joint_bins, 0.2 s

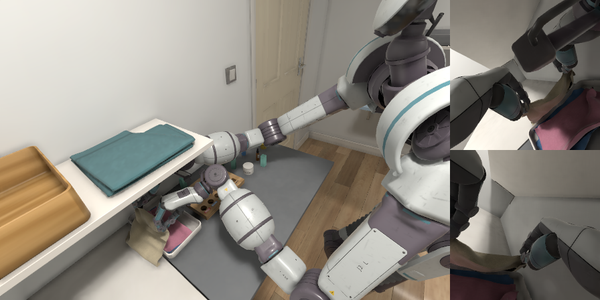R joints 70 14 -54 73 47 -24 -3, 901 162 134, 40 40 -82, 58 58 57, 0, tips 21 54 151, 29 68 154, 6 67 153. L joints 42 17 -32 108 -42 -93 65, 744 226 129, 38 38 -84, -60 -60 -54, 0, tips 21 -54 150, 30 -67 153, 5 -68 153. Torso joints 484. Base. Camera 356 604 755, 27 -78 -57, -96 -27 -9

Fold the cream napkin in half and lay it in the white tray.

128 132 127 133 127 118 130 0 128 128 128 128 128 128 128 128 128 128 125 127 128 133 123 127 1 128 128 128 128 128 128 128 128 128 128 128 128 128
